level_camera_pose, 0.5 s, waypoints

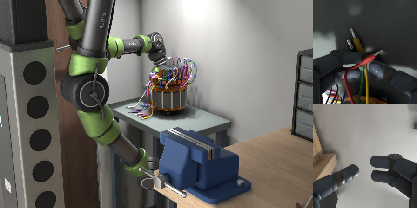R 192 674 1459, 77 0 64, -64 -1 77, 14, tips 0 -16 130, 12 15 131, -12 15 131. L -9 663 2022, -23 94 -23, 95 28 17, 9, tips 0 14 129, 12 -13 131, -12 -13 130. Base. Camera 672, 0 32 95, 100 1 0
R548668615577500564436499577014t500500500i500500500m500500500 L498666756477594477595528517009t500500500i500500500m500500500 B500500500

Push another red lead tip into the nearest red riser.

L497666755480595478597522507012t500501500i500498500m500498500
